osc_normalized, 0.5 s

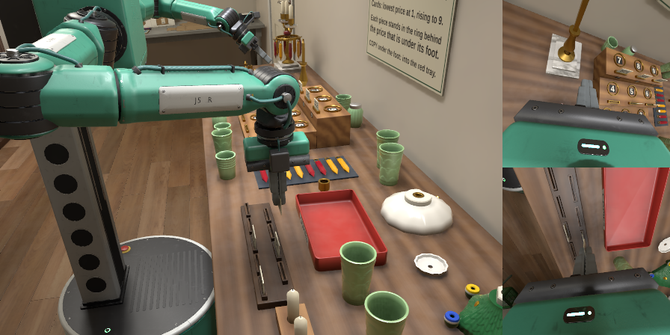R 421 -557 899, 2 1 -100, 100 -2 2, 1. L 562 355 945, 66 -26 -70, -8 -96 27, 0. Base. Camera 303 -1229 1313, 9 89 -46, 99 -14 -6

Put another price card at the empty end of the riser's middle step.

[0.118, 0.741, 0.003, 0.044, 0.008, -0.003, 1.00, 0.000, 0.000, 0.000, 0.000, 0.000, 0.000, 0.99, 0.000, 0.000, 0.000]
